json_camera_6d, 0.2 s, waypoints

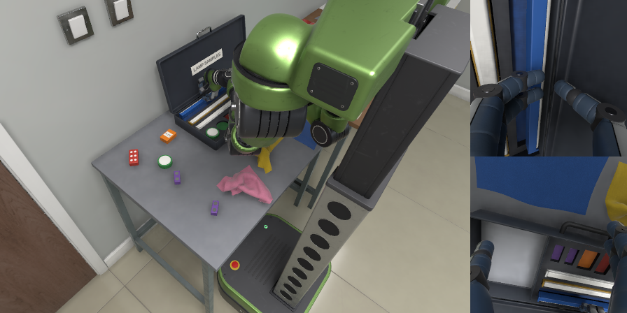R 182 -308 1315, -5 64 77, -31 72 -62, 126, tips 0 -75 146, 12 74 147, -12 74 147. L -139 -280 1376, -41 32 85, -66 -75 -4, 11, tips 0 15 145, 12 -13 146, -12 -13 146. Base. Camera 1761, 5 -63 -77
{"right": {"position": [0.182, -0.308, 1.315], "rotation": [0.949, 0.273, -0.160, -0.312, 0.720, -0.620], "gripper": 0.126, "thumb": [0.000, -0.075, 0.146], "index": [0.012, 0.074, 0.147], "middle": [-0.012, 0.074, 0.147]}, "left": {"position": [-0.139, -0.280, 1.376], "rotation": [-0.627, 0.580, -0.520, -0.660, -0.750, -0.040], "gripper": 0.011, "thumb": [0.000, 0.015, 0.145], "index": [0.012, -0.013, 0.146], "middle": [-0.012, -0.013, 0.146]}, "base": [0.000, 0.000, 0.000]}

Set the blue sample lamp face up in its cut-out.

{"right": {"position": [0.182, -0.308, 1.316], "rotation": [0.949, 0.272, -0.160, -0.312, 0.721, -0.619], "gripper": 0.126, "thumb": [0.000, -0.075, 0.146], "index": [0.012, 0.074, 0.147], "middle": [-0.012, 0.074, 0.147]}, "left": {"position": [-0.133, -0.273, 1.376], "rotation": [-0.620, 0.585, -0.523, -0.665, -0.745, -0.044], "gripper": 0.013, "thumb": [0.000, 0.015, 0.145], "index": [0.012, -0.015, 0.147], "middle": [-0.012, -0.015, 0.147]}, "base": [0.000, 0.000, 0.000]}
